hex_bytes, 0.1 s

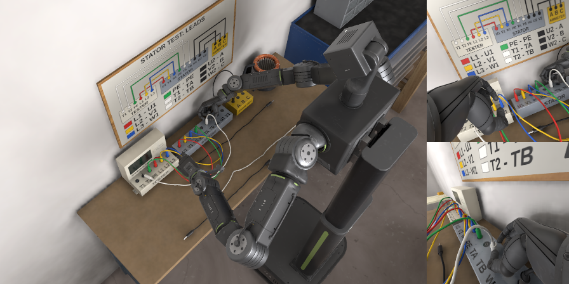R -22 1472 1022, -18 69 -70, -97 0 25, 8, tips 15 25 91, 15 54 92, 5 37 61, -8 34 54, -18 33 49. L -77 1372 765, 1 84 54, 73 36 -58, 8, tips 14 -25 90, 15 -55 92, 5 -36 62, -8 -33 55, -18 -33 50. Base. Camera 2383, 0 85 53, 100 -1 0

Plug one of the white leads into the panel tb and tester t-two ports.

82D7FF79B800800800E668008008008008008008008008008008008008008008007717D57F07E979B8CFE58800800800800800800800800800800800800800800800800800800
